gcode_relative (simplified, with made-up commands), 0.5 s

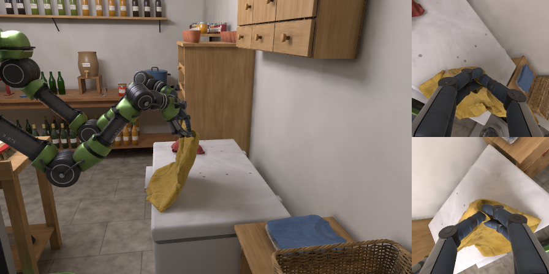R 769 -92 1146, 58 11 -81, -49 -75 -45, 0, tips 0 0 144, 12 11 148, -12 13 142. L 765 123 1147, 58 -9 -81, 51 -73 45, 0, tips 0 6 146, 12 -4 147, -12 -5 147. Base. Camera 685 -1145 1484, 13 94 -32, 99 -14 1

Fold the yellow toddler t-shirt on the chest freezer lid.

T1 G91 G1 X32.3 Y0.1 Z-23.8 A0.0 B0.3 C0.0 S0.0
T2 G91 G1 X32.1 Y0.4 Z-23.7 A0.0 B0.3 C0.0 S0.0
